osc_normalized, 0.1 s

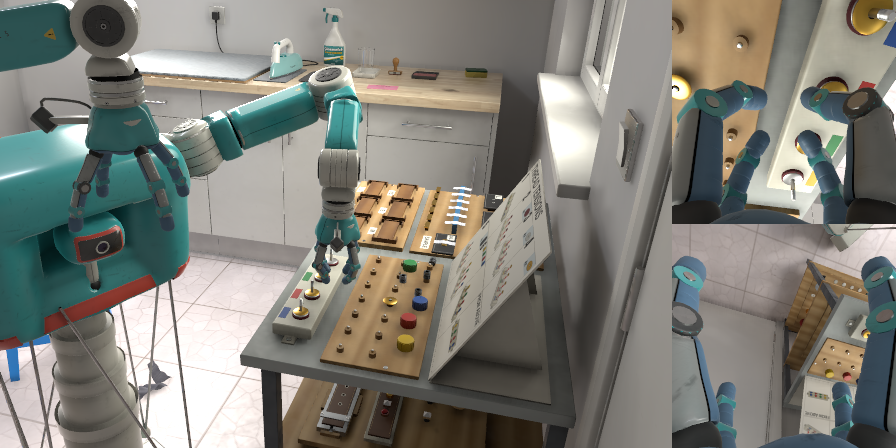R 438 -88 1156, 0 0 -100, 0 100 0, 126, tips 0 -73 123, 72 0 123, 0 72 123, -72 0 123. L 409 326 878, -1 0 -100, -7 -100 0, 38, tips 0 25 123, 25 0 123, 0 -25 123, -25 0 123. Base. Camera 1072 -431 1450, -60 68 -42, 75 67 2

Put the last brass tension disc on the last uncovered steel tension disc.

[0.000, 0.000, 0.000, 0.000, 0.000, 0.000, -1.00, 0.000, 0.000, 0.000, 0.000, 0.000, 0.000, 0.000, 0.000, 0.000, 0.000, 0.000, 0.000, 0.106, 0.091, -0.022, 0.000, 0.000, 0.000, 0.39, 0.000, 0.000, 0.000, 0.000, 0.000, 0.000, 0.000, 0.000, 0.000, 0.000, 0.000, 0.000, 0.000, 0.000, 0.000]
